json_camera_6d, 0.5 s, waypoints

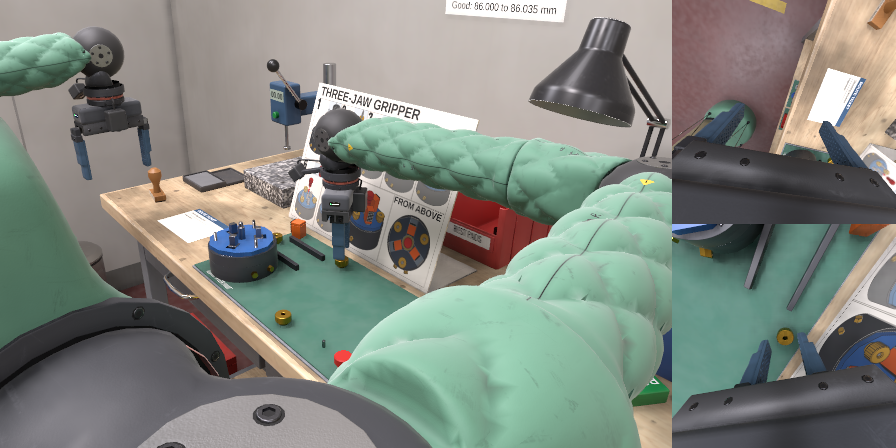R 10 42 1016, 1 91 41, 19 -41 89, 38. L -417 -111 1065, 1 91 42, 74 -28 61, 105. Camera 508, 0 -91 -41
{"right": {"position": [0.010, 0.042, 1.016], "rotation": [-0.982, -0.067, 0.176, 0.188, -0.407, 0.894], "gripper": 0.038}, "left": {"position": [-0.417, -0.111, 1.065], "rotation": [-0.669, -0.309, 0.676, 0.743, -0.285, 0.606], "gripper": 0.105}}

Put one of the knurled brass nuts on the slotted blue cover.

{"right": {"position": [0.011, 0.062, 1.027], "rotation": [-0.980, -0.079, 0.181, 0.197, -0.406, 0.892], "gripper": 0.038}, "left": {"position": [-0.417, -0.111, 1.065], "rotation": [-0.669, -0.309, 0.676, 0.743, -0.284, 0.606], "gripper": 0.105}}
